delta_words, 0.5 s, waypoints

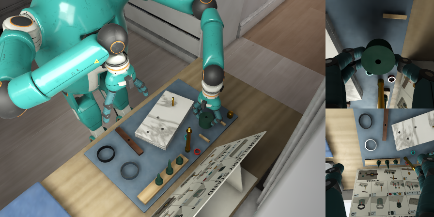R -126 648 553, 0 100 0, 69 0 73, 126, tips 0 -75 146, 12 74 147, -12 74 147. L 153 900 685, 0 100 0, 74 0 -68, 44, tips 0 30 145, 12 -32 146, -12 -32 146. Base. Camera 980, -2 77 64, 100 2 0

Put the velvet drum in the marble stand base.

R right 0 L left 84 up 60 away 67 tipaway 0 close 15t500471489i500525494m500525492
